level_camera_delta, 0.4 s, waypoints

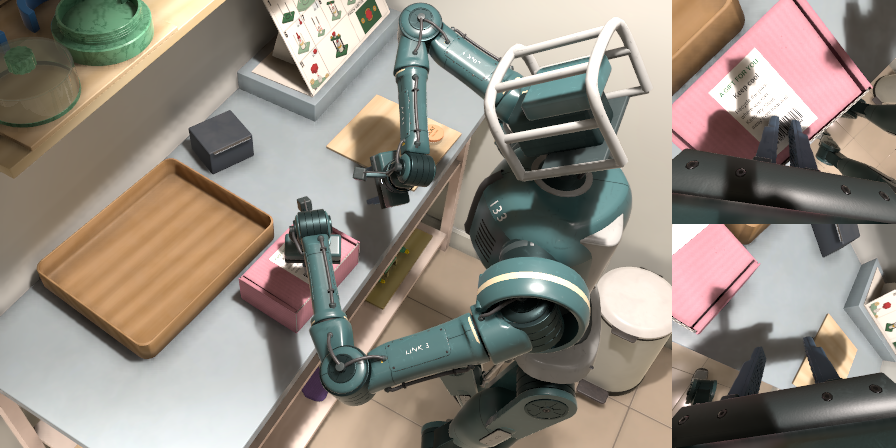R 92 1281 1151, -38 79 49, -23 -59 77, 50. L -28 1351 991, -1 96 28, 100 1 -1, 14. Base. Camera 2290, 1 77 63, 100 -1 0

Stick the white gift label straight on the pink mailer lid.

R500500500 L499482499500500500504 B500500500
